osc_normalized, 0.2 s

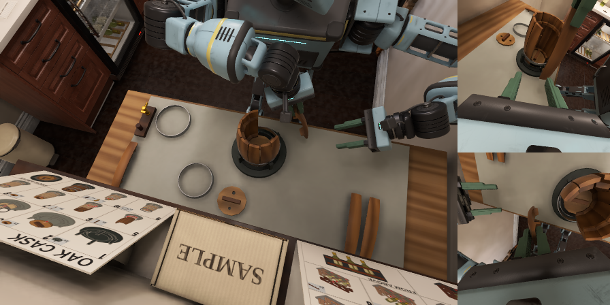R 407 94 292, -10 30 -95, 38 -87 -32, 13. L 428 235 225, 14 -82 -55, -97 -23 9, 48. Base. Camera 790 72 929, -31 -19 -93, -27 96 -11

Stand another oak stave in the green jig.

[-0.050, -0.118, 0.002, -0.166, -0.105, 0.419, 1.00, 0.152, 0.125, -0.131, 0.187, 0.193, 0.299, 0.13, 0.000, 0.000, 0.000]
